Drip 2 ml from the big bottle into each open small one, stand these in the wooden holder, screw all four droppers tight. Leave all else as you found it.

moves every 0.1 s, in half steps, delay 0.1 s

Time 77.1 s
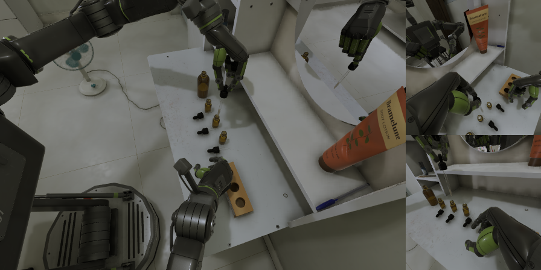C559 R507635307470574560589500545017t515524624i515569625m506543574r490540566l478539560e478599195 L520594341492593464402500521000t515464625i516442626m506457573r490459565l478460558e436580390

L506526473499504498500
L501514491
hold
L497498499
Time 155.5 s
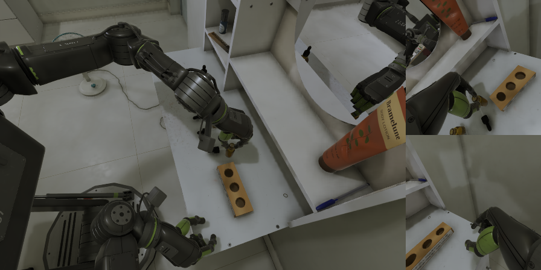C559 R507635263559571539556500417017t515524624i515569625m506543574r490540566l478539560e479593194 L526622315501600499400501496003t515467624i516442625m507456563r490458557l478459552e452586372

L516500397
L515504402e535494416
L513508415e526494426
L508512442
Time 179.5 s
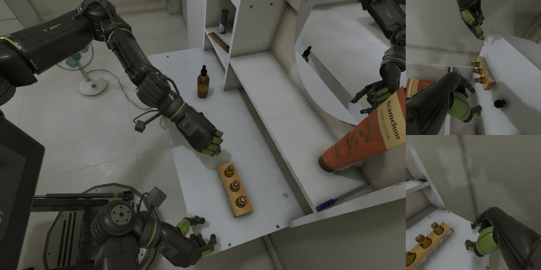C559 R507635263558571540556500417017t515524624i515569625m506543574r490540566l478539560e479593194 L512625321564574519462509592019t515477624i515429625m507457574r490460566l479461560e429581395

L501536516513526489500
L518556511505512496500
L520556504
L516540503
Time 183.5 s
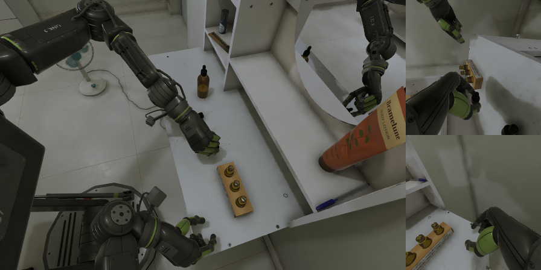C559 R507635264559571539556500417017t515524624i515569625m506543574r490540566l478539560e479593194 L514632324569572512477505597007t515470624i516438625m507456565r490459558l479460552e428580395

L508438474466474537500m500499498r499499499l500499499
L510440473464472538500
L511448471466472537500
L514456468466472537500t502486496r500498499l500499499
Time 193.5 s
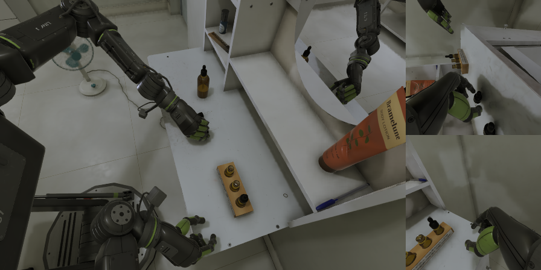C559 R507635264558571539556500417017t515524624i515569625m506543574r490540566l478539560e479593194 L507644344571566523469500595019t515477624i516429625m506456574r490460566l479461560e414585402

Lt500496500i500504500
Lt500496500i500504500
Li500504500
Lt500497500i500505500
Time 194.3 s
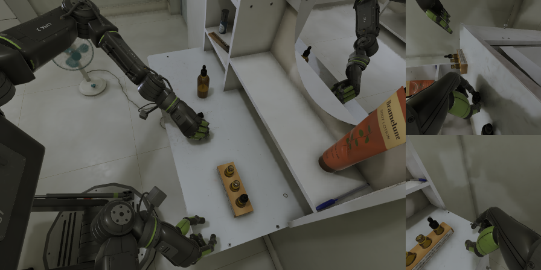C559 R507635264558571539556500417017t515524624i515569625m506543574r490540566l478539560e479593194 L507644344571566523469500595009t515471625i515437626m506456574r490460566l479461560e414585402

Lt501486496i502513496m500500497
Lt501485496m500500497r500500497l501499497
L497496499i502513496m500500497r500500497l501500497
L495482497m500500497r500500497l500500498
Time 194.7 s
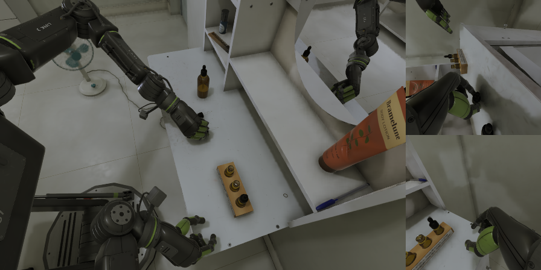C559 R507635264558571539556500417017t515524624i515569625m506543574r490540566l478539560e479593194 L507644344571566523469500595008t515470624i515438625m506456570r490460562l479461556e413585402

L494464496501500502500m500500497r500500497l500500498
L493446492496498506500e501462502
L493434485489492510500m500500497r500499498l500499498e504454501
L501432478477484520500
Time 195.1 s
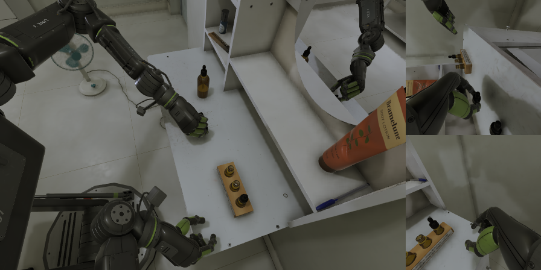C559 R507635264559571539556500417017t515524624i515569625m506543574r490540566l478539560e479593194 L506635343569569523467502594007t515470624i516438625m507456567r490460559l479461553e413578403

L507436472468478530500m500500497r500499498l500499498
L511438469465476533500
L512440468463476534500
L516446465461474534500m500499499r499498499l500499499
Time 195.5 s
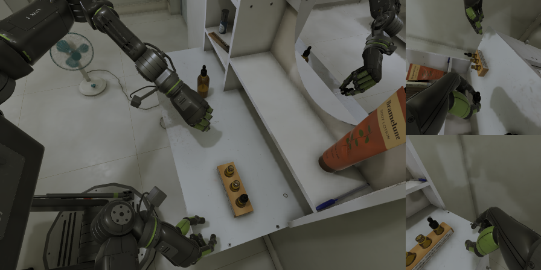C559 R507635264558571539556500417017t515524624i515569625m506543574r490540566l478539560e479593194 L507622336549586513451515586007t515470624i516438625m507456564r491459557l479459551e419570400

L520456459462474536500
L528472452464474536500
L533486447463474534500
L534492444463474534500e552496466
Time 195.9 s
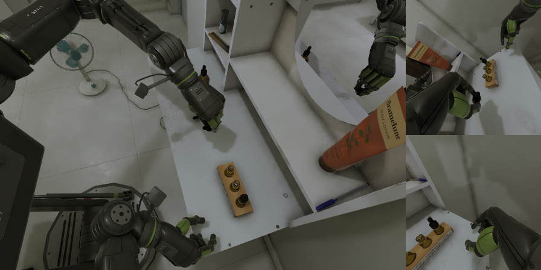C559 R507635264559571539556500417017t515524624i515569625m506543574r490540566l478539560e479593194 L512615326523597493430521568008t515470624i516438625m507455563r490457556l478458551e429567395

L536492444462474532500
L536490444462474532500
L536492444463474534500
L534494444463474534500
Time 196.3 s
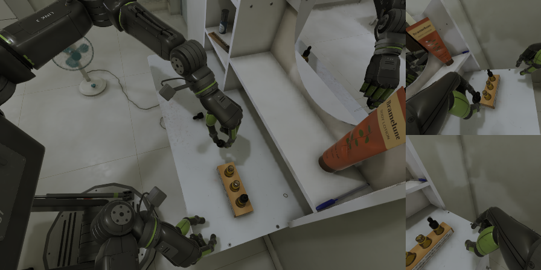C559 R507635264558571539556500417017t515524624i515569625m506543574r490540566l478539560e480593194 L519614313502594467414518547008t515470624i516438625m507455563r490457556l478458551e440569386

L532496445462476532500
L531502447466478531500e538520462
L528510451471480527500e532514464
L520514459480484517500e526514470
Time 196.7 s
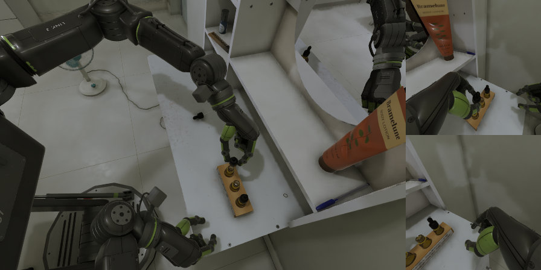C559 R507635263559571539556500417017t515524624i515569625m506543574r490540566l478539560e479593194 L526613300487581442404505528008t515470624i516438625m507455563r490457556l478458551e448573378

L512516473489490510500
L504508486
hold
hold
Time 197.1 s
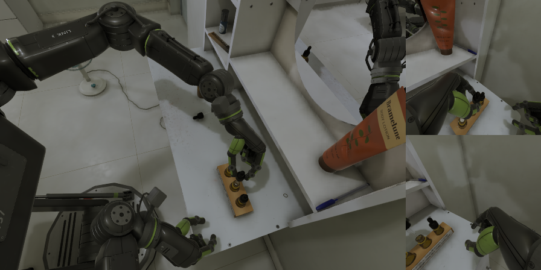C559 R507635263558571540556500417017t515524624i515569625m506543574r490540566l478539560e480593194 L529616295485575435402500522008t515470624i516438625m507455563r490457556l478458551e450575376

hold
hold
hold
hold
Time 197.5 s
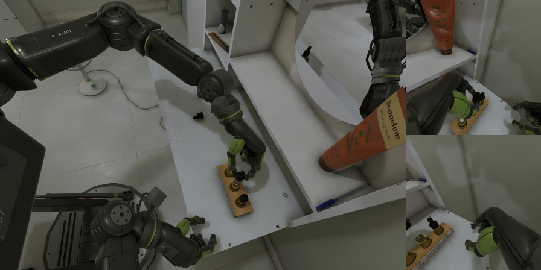C559 R507635263558571540556500417017t515524624i515569625m506543574r490540566l478539560e480593194 L528616295486575435402500522008t515470624i516438625m507455563r490457556l478458551e450575376

hold
L499502503497500499500
L499508504496500499500
L499516503
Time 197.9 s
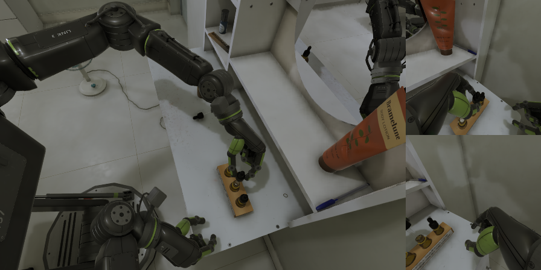C559 R507635263558571540556500417017t515524624i515569625m506543574r490540566l478539560e480593194 L529617295486574434402501522008t515470624i516438625m507455563r490457556l478458551e450576376

L500522500497500499500
L499530498
L497536499
L498530501
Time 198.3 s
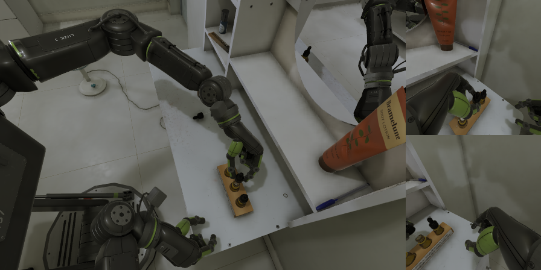C559 R507635263558571540556500417017t515524624i515569625m506543574r490540566l478539560e480593194 L529623295486573433402501522008t515470624i516438625m507455563r490457556l478458551e450581376

L498522501
L497512499
hold
hold
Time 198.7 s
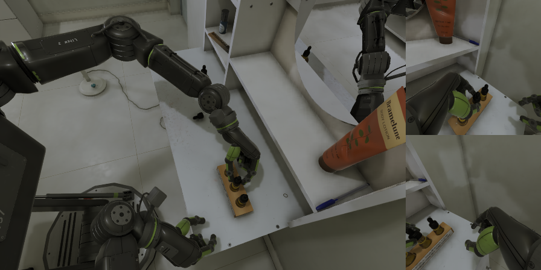C559 R507635263558571540556500417017t515524624i515569625m506543574r490540566l478539560e480593194 L529627295486573433402501522008t515470624i516438625m507455563r490457556l478458551e450583376

L498498501
L500500500503500501500
L500504500
L497506499
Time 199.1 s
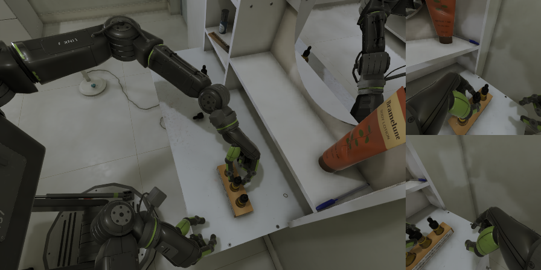C559 R507635263558571540556500417017t515524624i515569625m506543574r490540566l478539560e480593194 L529628296486574434402501522008t515470624i516438625m507455563r490457556l478458551e450583375

L497506499
L498504501
hold
Lt503486496
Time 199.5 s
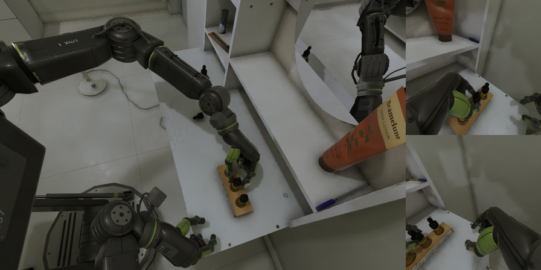C559 R507635263558571540556500417017t515524624i515569625m506543574r490540566l478539560e480593194 L529629295486574434402500522008t515470624i516438625m507455563r490457556l478458551e450584375

hold
hold
Lt500493498i501507498
Lt499500500i500501500
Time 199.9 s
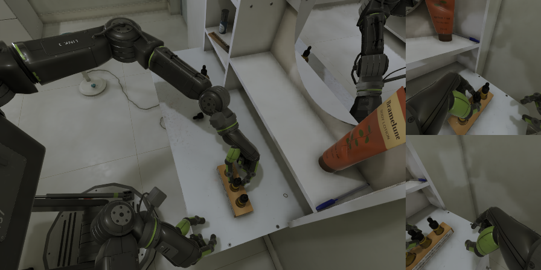C559 R507635263558571540556500417017t515524624i515569625m506543574r490540566l478539560e480593194 L529629295486574434402501522008t517470624i516438625m507455563r490457556l478458551e450584375

Lt499502500i500498500
Lt500504500i500496500
Lt500507500i500492500m500500502r500501502l500501501
Lt500505500m500502506r500503503l501502505
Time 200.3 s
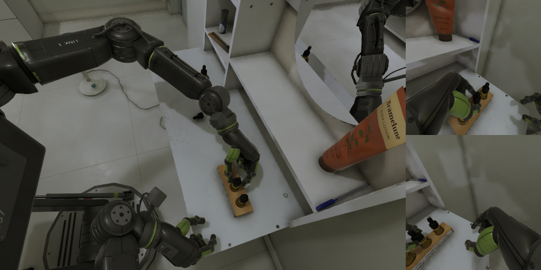C559 R507635263558571540556500417017t515524624i515569625m506543574r490540566l478539560e480593194 L529629295486574434402500522013t516473624i516435625m507455563r490457556l478458551e450584375

Lt499503500m500502507r500502506l500501504
Lm500501507r500501504l501502504
Lm500500505l501501504
Lr500500502l501500504
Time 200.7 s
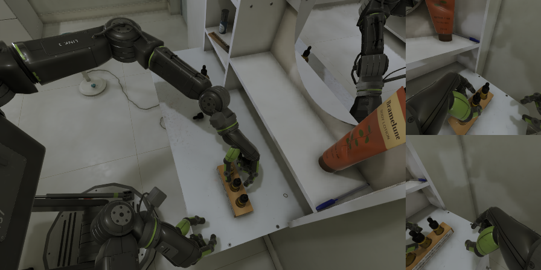C559 R507635263558571540556500417017t515524624i515569625m506543574r490540566l478539560e480593194 L529629296486574434402501522019t515478624i516429626m507457571r490460562l479461556e450584375

L497496499m500500502r500500502
L498492501r500500502
L501474508r500500502l500500501
L501444521502502499500r500500502e493468511
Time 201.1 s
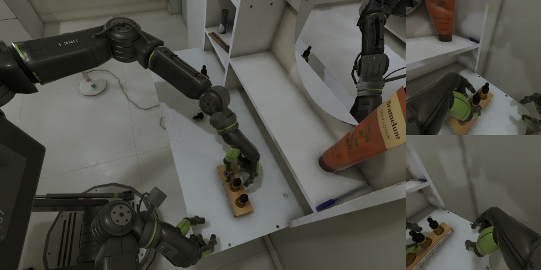C559 R507635263558571540556500417017t515524624i515569625m506543574r490540566l478539560e480593194 L529629296486574434402500522020t515478624i516429626m507457574r490460564l479461559e450584375

L494438534510506492500
L482458546523512482500
L468480555533518474500
L460494558538522470500
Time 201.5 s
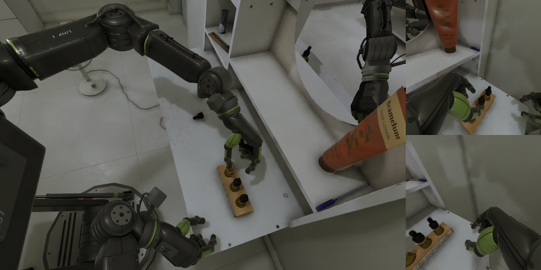C559 R507635263558571540556500417017t515524624i515569625m506543574r490540566l478539560e480593194 L527618305489582444404507528020t515478624i516429626m507457574r490460566l479461560e445575382

L459502560542522467500
L459504560542522467500e456472538
L457506559542524467500e453476537
L457506559542524469500e451482536
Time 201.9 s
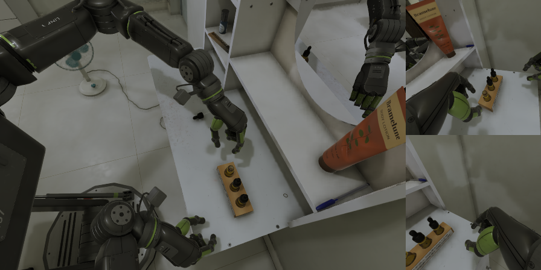C559 R507635263558571540556500417017t515524624i515569625m506543574r490540566l478539560e479593194 L520620317503595470412517545020t515478624i516429626m507457574r490460566l479461560e437570389

L457508561544524468500e448488534
L457506559543524466500e446496533
L457508559542522467500e441500533
L457510561542522467500
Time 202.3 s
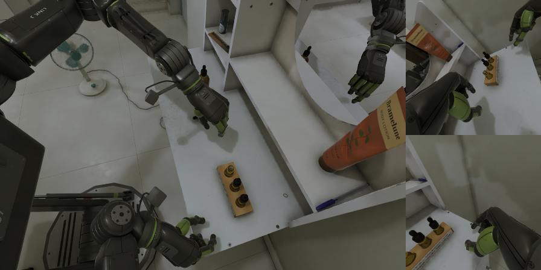C559 R507635264558571540556500417017t515524624i515569625m506543574r490540566l478539560e479593194 L510622334528596503429519568020t515478624i516429626m507457574r490460566l479461560e422567398

L457510561542522469500
L455510562542522469500
L457514559542522469500
L462516557540522469500
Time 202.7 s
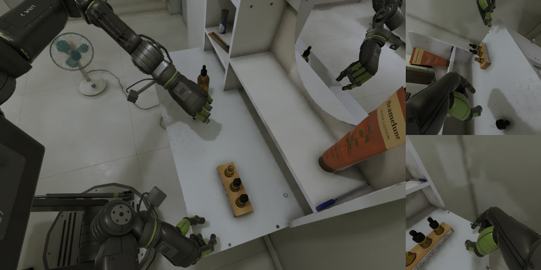C559 R507635264558571540556500417017t515524624i515569625m506543574r490540566l478539560e479593194 L502624348553581525445510583020t515478624i516429626m507457574r490460566l479461560e406572405

L479530549530518477500
L501552534516510486500
L515560520
L516552509502500499500
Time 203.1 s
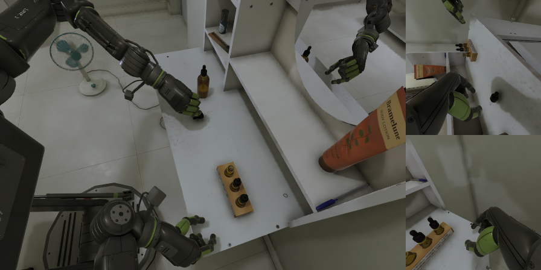C559 R507635264559571539556500417017t515524624i515569625m506543574r490540566l478539560e479593194 L500632358567567533455501589020t515478624i516429626m507457574r490460566l479461560e400577406

L510532505
hold
L499498498
hold
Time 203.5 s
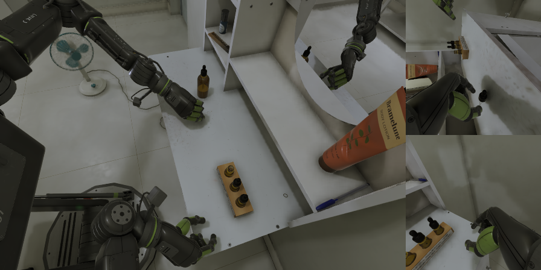C559 R507635264558571539556500417017t515524624i515569625m506543574r490540566l478539560e479593194 L502639360567567533455500589020t515478624i516429626m507457574r490460566l479461560e402579406

hold
hold
hold
L499496496
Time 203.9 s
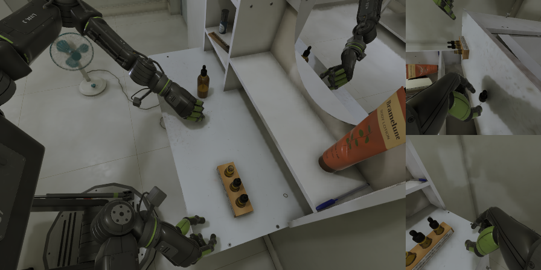C559 R507635264558571539556500417017t515524624i515569625m506543574r490540566l478539560e479593194 L502639360567567533455500589020t515478624i516429626m507457574r490460566l479461560e402579406

hold
hold
L499498498
hold
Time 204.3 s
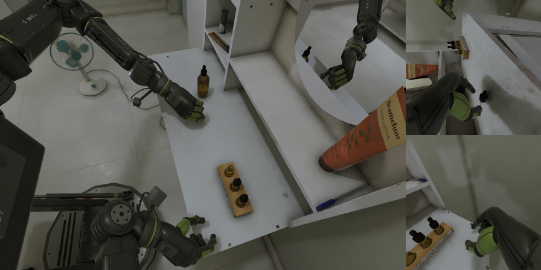C559 R507635264558571539556500417017t515524624i515569625m506543574r490540566l478539560e479593194 L502638359567567533455501589020t515478624i516429626m507457574r490460566l479461560e402579406

hold
hold
hold
hold
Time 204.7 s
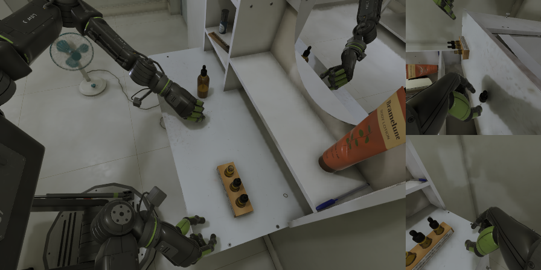C559 R507635264558571539556500417017t515524624i515569625m506543574r490540566l478539560e479593194 L502638359567567533455501589020t515478624i516429626m507457574r490460566l479461560e403579406

hold
hold
hold
hold
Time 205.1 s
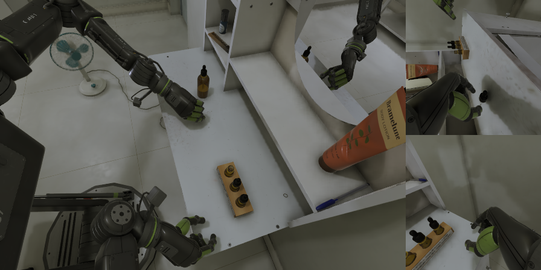C559 R507635264558571539556500417017t515524624i515569625m506543574r490540566l478539560e479593194 L502638359567567533455501589020t515478624i516429626m507457574r490460566l479461560e403579406

L499502498
L500508500
L502516499
L502520499502502499500
